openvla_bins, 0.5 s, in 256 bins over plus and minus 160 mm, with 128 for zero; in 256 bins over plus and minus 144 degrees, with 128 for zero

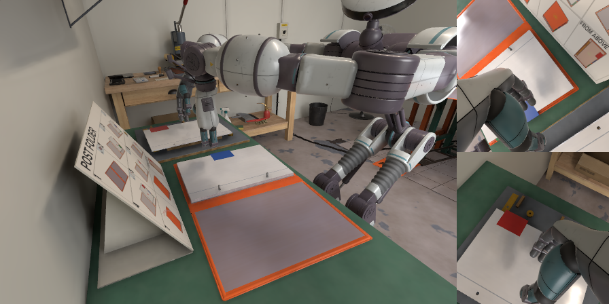R -185 -164 1025, 10 99 -14, -41 17 90, 61, tips 21 17 153, 30 98 154, 6 99 155. L -87 -70 835, -13 40 91, -31 -88 35, 60, tips 21 -18 153, 30 -98 155, 6 -99 155. Base. Camera 434, -5 -89 -46

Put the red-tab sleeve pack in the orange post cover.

85 100 178 129 127 128 130 128 128 128 128 128 128 128 128 128 86 98 181 127 128 128 129 128 128 128 128 128 128 128 128 128 128 128 128
